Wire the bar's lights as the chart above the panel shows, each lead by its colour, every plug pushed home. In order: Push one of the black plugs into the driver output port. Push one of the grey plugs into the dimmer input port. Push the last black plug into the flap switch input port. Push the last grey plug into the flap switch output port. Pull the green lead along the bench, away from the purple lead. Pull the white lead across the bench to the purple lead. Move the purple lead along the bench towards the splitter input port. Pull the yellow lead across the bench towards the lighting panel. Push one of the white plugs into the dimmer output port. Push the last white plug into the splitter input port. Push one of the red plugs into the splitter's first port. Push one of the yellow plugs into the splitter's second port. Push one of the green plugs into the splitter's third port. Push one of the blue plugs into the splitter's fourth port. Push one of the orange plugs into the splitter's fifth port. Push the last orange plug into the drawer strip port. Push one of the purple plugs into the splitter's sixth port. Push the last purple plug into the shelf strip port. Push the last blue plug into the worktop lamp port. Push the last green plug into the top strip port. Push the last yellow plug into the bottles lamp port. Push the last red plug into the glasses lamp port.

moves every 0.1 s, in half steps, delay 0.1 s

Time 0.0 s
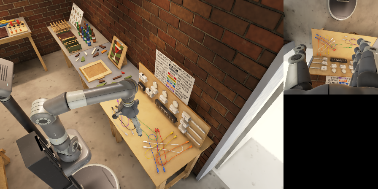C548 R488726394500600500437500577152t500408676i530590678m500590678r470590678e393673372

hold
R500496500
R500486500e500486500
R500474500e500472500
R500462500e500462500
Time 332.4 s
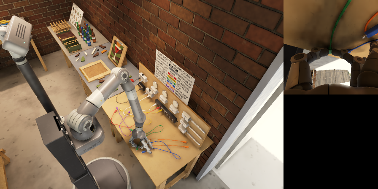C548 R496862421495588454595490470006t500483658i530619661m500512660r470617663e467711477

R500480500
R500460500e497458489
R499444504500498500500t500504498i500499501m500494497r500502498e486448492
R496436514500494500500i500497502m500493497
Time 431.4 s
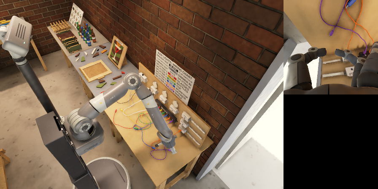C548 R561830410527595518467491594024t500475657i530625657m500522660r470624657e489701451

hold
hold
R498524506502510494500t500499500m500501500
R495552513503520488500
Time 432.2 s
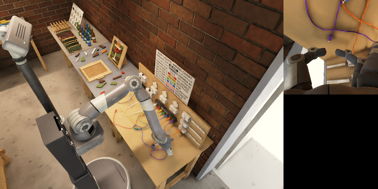C548 R560848415541590514488490599025t500475657i530625657m500523660r470624657e489712456

R496530507e494528517
R498510501
hold
R498502499
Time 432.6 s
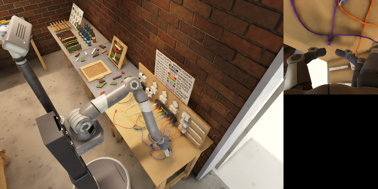C548 R559852415545589512493491599025t500475657i530625657m500523660r470624657e488716458

hold
hold
R506506500502494501500
R511516499504488499500
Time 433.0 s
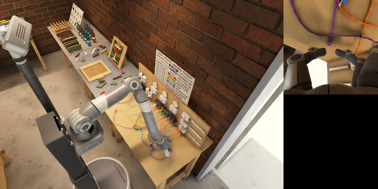C548 R560852416544589513491490599025t500475657i530625657m500523660r470624657e489716458

R511522497506484500500
R513522499506482502500
R511524499504486501500
R506528500502490501500
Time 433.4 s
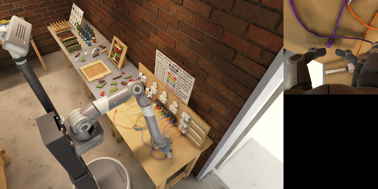C548 R562858415542588521479487597025t500475657i530625657m500523660r470624657e494722452

R502526501
R500522500
R500512500
hold
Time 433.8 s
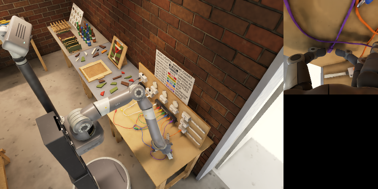C548 R562862415541588522477486596025t500475657i530625657m500523660r470624657e495726451

hold
Rt500504500m500496500
Rt500505500m500495500
hold
Rt500503500m500495500
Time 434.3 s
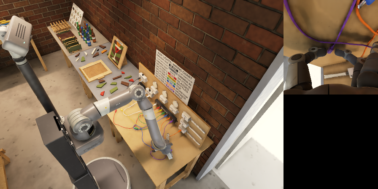C548 R562862415541588522477486596018t500478657i530625657m500520660r470624657e495726451

Rt500503500m500495500
Rm500495500
Rt500503500m500495500
Rt500504500m500501500
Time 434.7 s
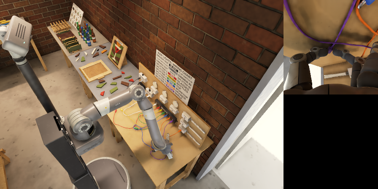C548 R562862415541588522477486596011t500481658i530625657m500515660r470624657e495726451

Rt500501499m500497498
Rt500501498i500496503m500496497r500496503
Rt500501499i500495505m500494498r500493506
Rt500502499i500493506r500493506
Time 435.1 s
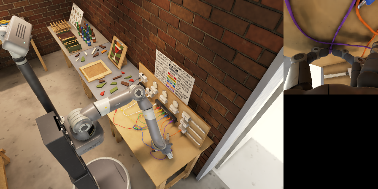C548 R562862415541588522477486596007t500482657i530622659m500512659r470622659e495726451

Rt500503499i500492506r500494505
Rt500504498i500494504m500495498r500493505
Ri500495504m500493497r500494504
Rt500505498i500493504m500492497r500494504
